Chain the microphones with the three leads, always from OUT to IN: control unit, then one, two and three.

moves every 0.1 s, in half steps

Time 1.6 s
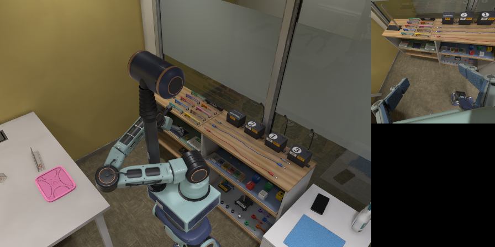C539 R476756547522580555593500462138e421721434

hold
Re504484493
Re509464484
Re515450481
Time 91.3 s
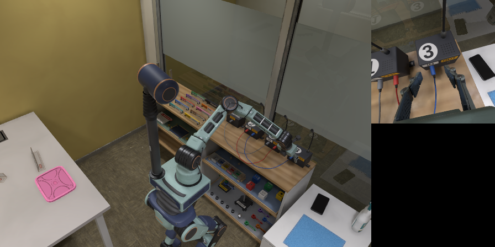C539 R657825561538586533566500425069e556729568

R497494498
R493486493
R483472485
R473456476
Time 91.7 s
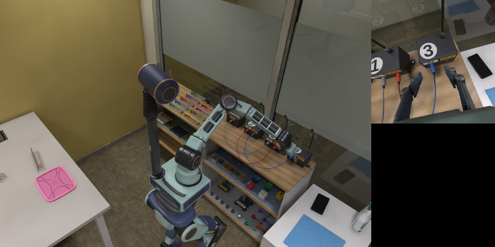C539 R654821559538586533566500425070e554727568

R461442464
R450438452e464450487
R445438449e462450486
R443440448
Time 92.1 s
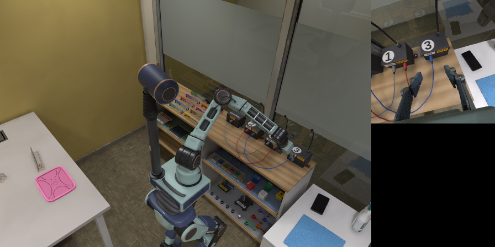C539 R644807549539586534566499425069e546715565

R446442450
R451446453
R462458462
R474472474
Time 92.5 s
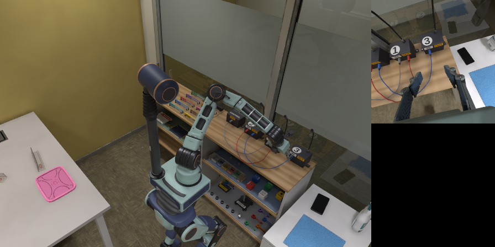C539 R634796540539586534566500425070e538705560

R487486487
R495496497
R498500499499500502500
R500500500
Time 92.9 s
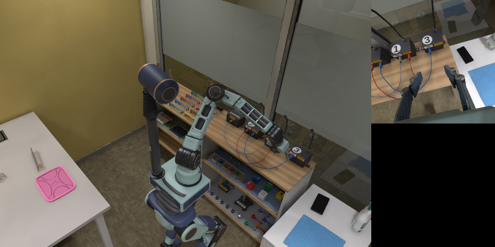C539 R633795539538586533566500425070e537704559

hold
hold
hold
hold
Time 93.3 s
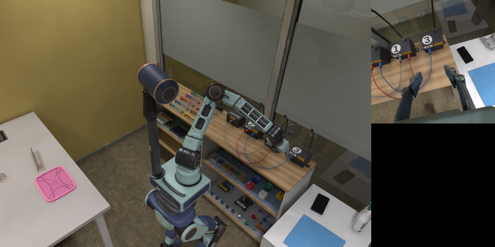C539 R633795539538586533566500425069e537704559

hold
hold
hold
hold
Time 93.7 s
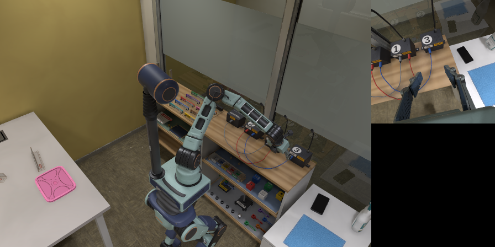C539 R633795539538586533566500425069e537704559

done
